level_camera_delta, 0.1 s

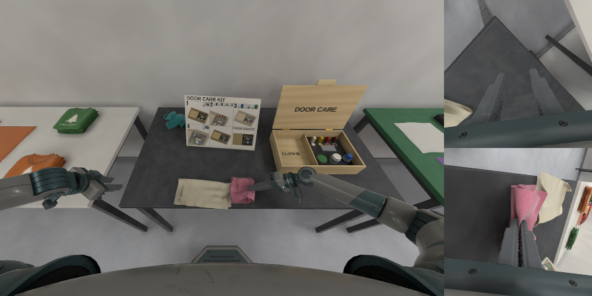R 146 738 323, -83 56 5, -56 -83 3, 3. L -462 630 297, 0 91 42, -82 -24 53, 42. Base. Head 0 52. Camera 771, 0 79 62, 100 0 0

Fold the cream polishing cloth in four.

R501500500500500500515 L500500500 B500500500
